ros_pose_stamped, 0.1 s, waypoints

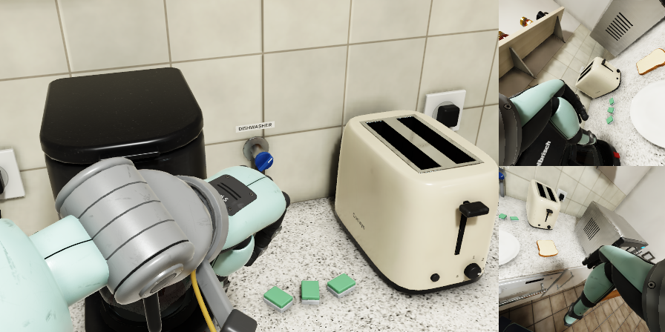R 380 56 1165, 0 0 -100, 100 0 0, 96, tips 15 -12 123, 21 106 124, 4 106 125, -13 107 122. L 414 495 1132, 37 29 -88, -92 20 -32, 23, tips 17 -6 125, 20 -44 118, 5 -44 116, -9 -31 78. Camera 73 291 1445, 76 44 -48, 49 -87 -2
right_pose: {position: {x: 0.3796, y: 0.0558, z: 1.1652}, orientation: {x: 0.707, y: 0.707, z: -0.001, w: 0.001}}
right_gripper: {position: 0.0960}
right_thumb: {thumb_x: 0.0149, thumb_y: -0.0120, thumb_z: 0.1231}
right_index: {index_x: 0.0211, index_y: 0.1056, index_z: 0.1242}
right_middle: {middle_x: 0.0039, middle_y: 0.1063, middle_z: 0.1253}
right_ring: {ring_x: -0.0126, ring_y: 0.1067, ring_z: 0.1216}
left_pose: {position: {x: 0.4140, y: 0.4948, z: 1.1316}, orientation: {x: -0.631, y: 0.736, z: -0.010, w: 0.245}}
left_gripper: {position: 0.0228}
left_thumb: {thumb_x: 0.0172, thumb_y: -0.0063, thumb_z: 0.1248}
left_index: {index_x: 0.0203, index_y: -0.0436, index_z: 0.1182}
left_middle: {middle_x: 0.0048, middle_y: -0.0445, middle_z: 0.1163}
left_ring: {ring_x: -0.0089, ring_y: -0.0305, ring_z: 0.0777}

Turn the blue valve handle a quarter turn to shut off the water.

right_pose: {position: {x: 0.3794, y: 0.0557, z: 1.1646}, orientation: {x: 0.707, y: 0.707, z: 0.000, w: 0.001}}
left_pose: {position: {x: 0.4548, y: 0.5027, z: 1.0984}, orientation: {x: -0.551, y: 0.737, z: 0.026, w: 0.391}}
left_gripper: {position: 0.0234}
left_index: {index_x: 0.0203, index_y: -0.0435, index_z: 0.1181}
left_middle: {middle_x: 0.0048, middle_y: -0.0441, middle_z: 0.1162}
left_ring: {ring_x: -0.0088, ring_y: -0.0306, ring_z: 0.0777}
